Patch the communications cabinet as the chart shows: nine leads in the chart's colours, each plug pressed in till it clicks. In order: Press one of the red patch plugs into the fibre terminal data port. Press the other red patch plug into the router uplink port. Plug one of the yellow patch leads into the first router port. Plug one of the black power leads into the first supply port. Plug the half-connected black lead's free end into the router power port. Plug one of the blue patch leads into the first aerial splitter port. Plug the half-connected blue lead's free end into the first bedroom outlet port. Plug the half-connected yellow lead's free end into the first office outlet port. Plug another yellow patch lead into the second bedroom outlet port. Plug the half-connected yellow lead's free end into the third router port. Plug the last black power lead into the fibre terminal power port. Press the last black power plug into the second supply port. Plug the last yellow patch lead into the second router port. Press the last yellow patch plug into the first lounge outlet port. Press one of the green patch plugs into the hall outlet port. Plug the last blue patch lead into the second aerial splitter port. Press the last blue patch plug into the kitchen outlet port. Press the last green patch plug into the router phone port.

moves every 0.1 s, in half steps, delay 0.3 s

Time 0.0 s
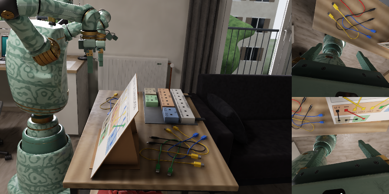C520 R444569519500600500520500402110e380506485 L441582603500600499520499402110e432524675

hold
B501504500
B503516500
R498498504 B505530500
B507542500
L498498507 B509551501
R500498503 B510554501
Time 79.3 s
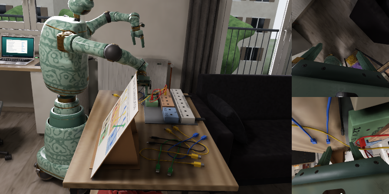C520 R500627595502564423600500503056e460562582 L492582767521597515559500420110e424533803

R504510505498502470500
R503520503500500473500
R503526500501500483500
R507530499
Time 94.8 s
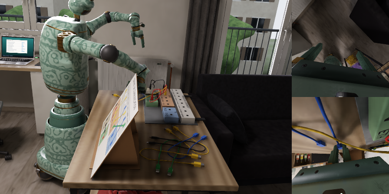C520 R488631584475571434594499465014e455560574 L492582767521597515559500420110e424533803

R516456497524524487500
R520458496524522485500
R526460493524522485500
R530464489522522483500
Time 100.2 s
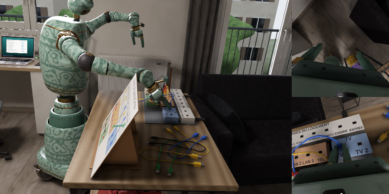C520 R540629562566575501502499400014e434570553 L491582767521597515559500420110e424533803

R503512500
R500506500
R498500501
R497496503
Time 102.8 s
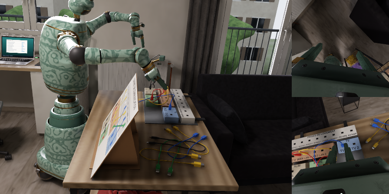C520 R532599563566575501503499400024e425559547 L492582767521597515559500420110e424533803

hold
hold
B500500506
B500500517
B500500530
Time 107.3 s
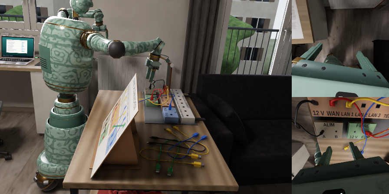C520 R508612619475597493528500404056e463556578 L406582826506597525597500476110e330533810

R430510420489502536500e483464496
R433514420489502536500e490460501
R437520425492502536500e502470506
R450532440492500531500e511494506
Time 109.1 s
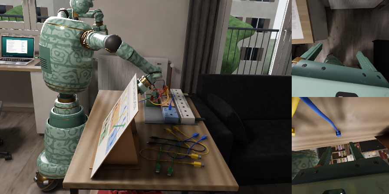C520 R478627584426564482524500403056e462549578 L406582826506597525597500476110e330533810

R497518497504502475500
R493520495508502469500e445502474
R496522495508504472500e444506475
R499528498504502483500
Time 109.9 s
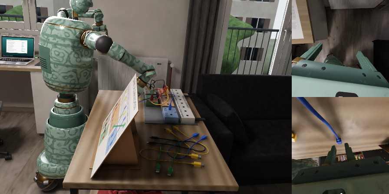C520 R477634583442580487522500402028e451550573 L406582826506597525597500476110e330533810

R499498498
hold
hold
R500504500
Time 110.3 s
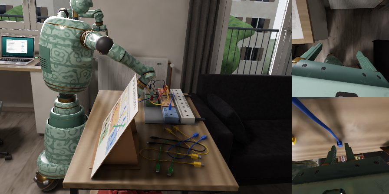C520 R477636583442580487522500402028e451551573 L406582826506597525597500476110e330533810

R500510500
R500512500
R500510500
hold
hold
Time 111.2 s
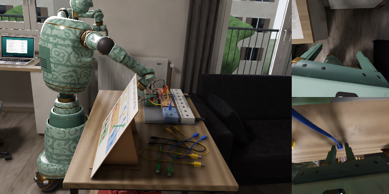C520 R477638583442580487522500402014e452552574 L406582826506597525597500476110e330533810

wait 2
R500478500500500497500
R503454500502502490500e464486489
R508436501504502480500e444480485
R520426501506504473500e440478486
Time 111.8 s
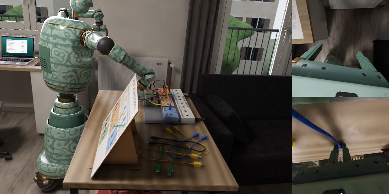C520 R478637583443581487522500402014e451551573 L406582826506597525597500476110e330533810

R540424503506506468500e448482490
R556432504506506468500e465492493
R573442505507504465500e487502498
R583452504505504463500e499512498
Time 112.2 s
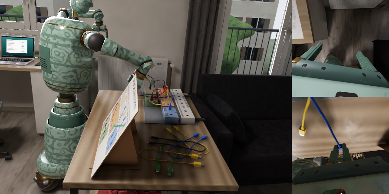C520 R483621584459591492519500402014e439547570 L406582826506597525597500476110e330533810

R590458503505506463500e510520499
R593462503505506463500e516526500
R596468504505504463500e520528501
R596476504505504463500e524530503
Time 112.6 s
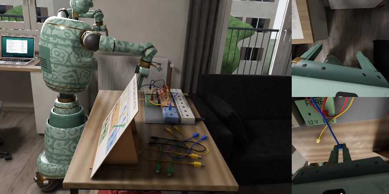C520 R500610585484599497515500401014e438549570 L406582826506597525597500476110e330533810

R599482504504506462500e525532504
R602486504503506460500e527532506
R602490504504506462500e532530509
R605492504504504462500
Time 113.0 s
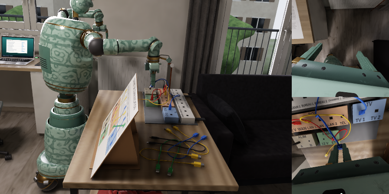C520 R522605586511599501511500401014e444555571 L406582826506597525597500476110e330533810

R602496504503504460500
R598502502503506460500
R586522501503506460500
R568544502501506462500
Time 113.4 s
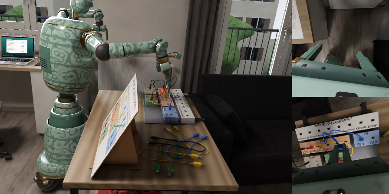C520 R544604587537593503508500400014e452560573 L406582826506597525597500476110e330533810

R540554503501504470500e490528498
R514558501501502477500
R503552500
R500540500500500494500
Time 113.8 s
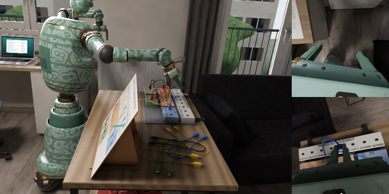C520 R559612587560580502504500400014e454565574 L406582826506597525597500476110e330533810

R500522500
hold
hold
hold
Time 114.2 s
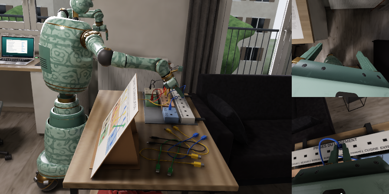C520 R559621587565576502503500400014e453567574 L406582826506597525597500476110e330533810

R500506503
R501512504499502498500
R503516503497502497500
R503514503
R500510503
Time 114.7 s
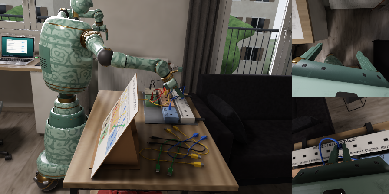C520 R559622587565576502503500400014e453567574 L406582826506597525597500476110e330533810

R500508500
R499508498
R499510498
R500510500
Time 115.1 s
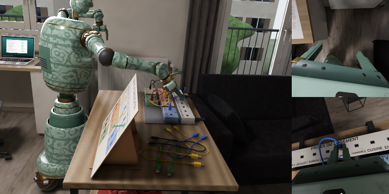C520 R560625588566576501502499400014e454567575 L406582826506597525597500476110e330533810

R500510500
R500510500
R500508500500500500500
hold
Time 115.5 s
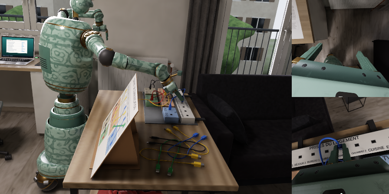C520 R560627588566575501502499400014e455567575 L406582826506597525597500476110e330533810

hold
R501512502
R503520500
R503524500e504508505
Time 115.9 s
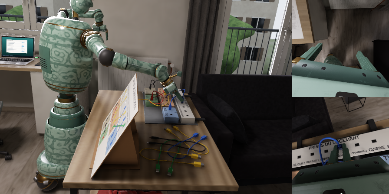C520 R560627588566575500502499400014e455567575 L406582826506597525597500476110e330533810

R506526500
hold
hold
R503512500
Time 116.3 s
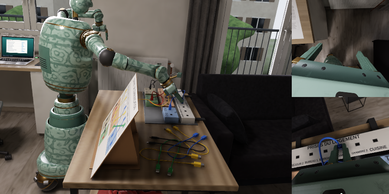C520 R560629588566575500502499400014e455567575 L406582826507597525597499476110e330533810

R500506500
R500500500
R498496501
R498494501
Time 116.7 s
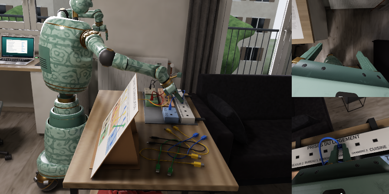C520 R560629588566575500502499400014e455567575 L406583826506597525597500476110e330533810

hold
hold
R498496501
R498498501500500497510
hold
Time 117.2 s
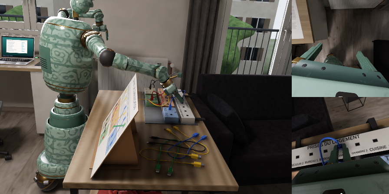C520 R560629588565576500502499400014e455567575 L406582826506597525597500476110e330533810

R497500500500500500500
hold
R497498497
R487480498
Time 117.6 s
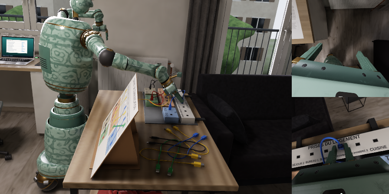C520 R560629588566575501502499400024e455567575 L406582826506597525597500476110e330533810

R476458500
R472436498e458498486
R473420500e463496488
R480412499e476488491
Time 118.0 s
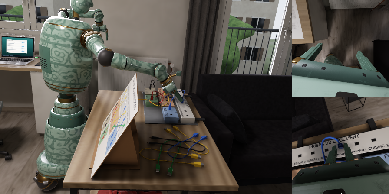C520 R557624588566575501502499400024e451567573 L406582826506597525597500476110e330533810

R489410499e488486495
R494420500e499488498
R496432501
R497462500
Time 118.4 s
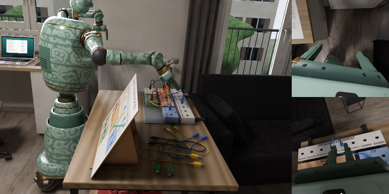C520 R553606588566575501502499400024e445565571 L406582826506597525597500476110e330533810

R500488500
hold
hold
hold
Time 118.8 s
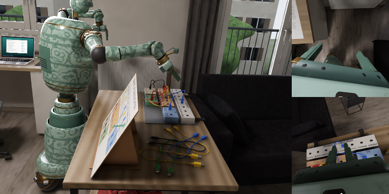C520 R552597588566575501502499400024e445563571 L406582826506597525597500476110e330533810

B497496501
B492490501
B487484500
B482478499
R499500496 B478473500
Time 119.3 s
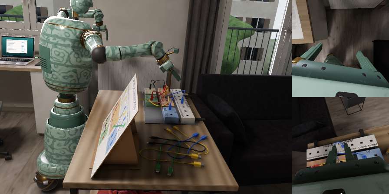C520 R553596587566575501502499400024e446563569 L406583825506597525597500476110e330533807

B475470500
B473468500
B472467500
B473468500
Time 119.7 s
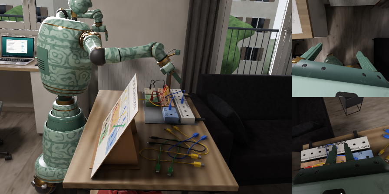C520 R553597575566575501502499400024e446563558 L406583813506597525597500476110e331533797

B475470500
B479474500
B483479500
B488485500
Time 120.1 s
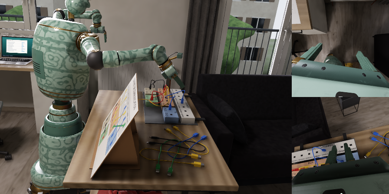C520 R553597554566575501502499400024e447563535 L407582792506597525597500476110e331533774

B493492500
hold
hold
hold
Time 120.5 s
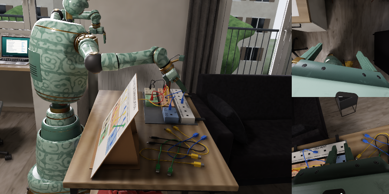C520 R554597543566575501502499400024e447563527 L407582781506597525597500476110e332533765

hold
hold
hold
hold
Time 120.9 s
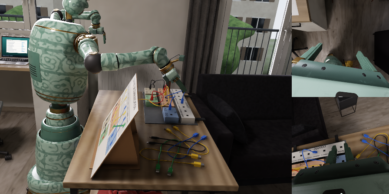C520 R554597543566575501502499400024e447563527 L407582781506597525597500476110e331533765

R482506516499506508508
R464514532500514518517
R455516540501518526500
R452516542504520529509e518480505
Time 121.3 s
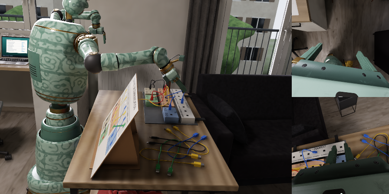C520 R553597544565576500501499400026e447562527 L407582781506597525597500476110e331533765

R450518543505522530500
R450518543505520530506
R450518546505520530500
R449516548506522532500
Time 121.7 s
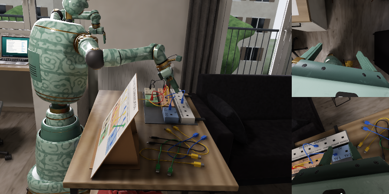C520 R543600552549587493487500401050e450557528 L407583781506597525597500476110e332533765

R449516548508522530500e529490512
R449516548511520530500
R449516548512520529500
R450514549512522529500
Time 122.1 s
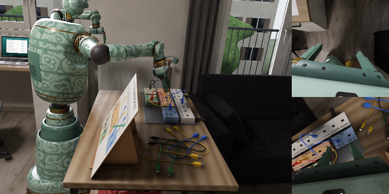C520 R534604561531595491473499404056e454553529 L407582781506597525597500476110e332533765

R448514550514522528500
R448514550515520527500e515500508
R448512550515520527500e515504508
R451512551517522528500e510498505
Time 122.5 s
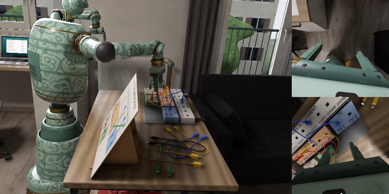C520 R522607572509600495458499409056e459551532 L407582781506597525597500476110e332533765

R451512551518522527500e504498502
R451510553518522524500e504504502
R453510552520520523500
R453510552523520523500
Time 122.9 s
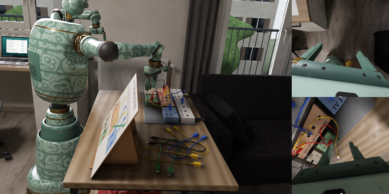C520 R510611584487599509442499419056e462550533 L407582781506597525597500476110e331533765

R453510552523522523500
R454512551523522520500
R457516551524522519500
R460522548524522519500e489512494
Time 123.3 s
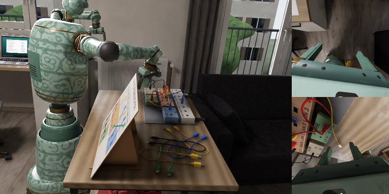C520 R500613596473593526430500429056e462551533 L407582781506597525597500476110e331533765

R466532543524522519500
R475538535524520516500
R484540522519514510500
R492538509511508504500
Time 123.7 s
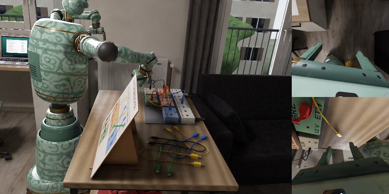C520 R490618607466582546419499442056e460553532 L407583781506597525597500476110e332533765

R497524503504504502500
hold
hold
hold
